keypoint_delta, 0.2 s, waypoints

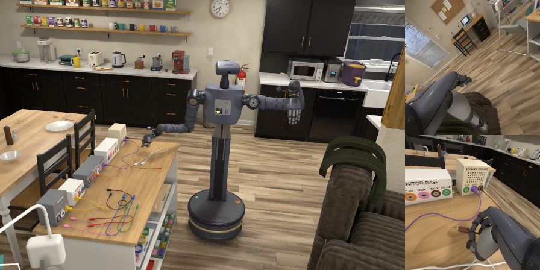R -421 1133 2217, -34 90 -27, -63 0 78, 0, tips 18 36 106, 20 53 108, 6 44 67, -10 41 60, -22 40 54. L 595 726 1879, 0 100 0, 12 0 99, 96, tips 15 12 123, 21 -106 124, 4 -106 125, -13 -107 122, -28 -104 102. Base. Camera 1198, 2 42 91, 100 -4 0

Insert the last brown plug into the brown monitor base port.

R483501509481498516489498521t500502499i500497499m500500501r500500500l500500500 L500500500500500500500500500 B500500500
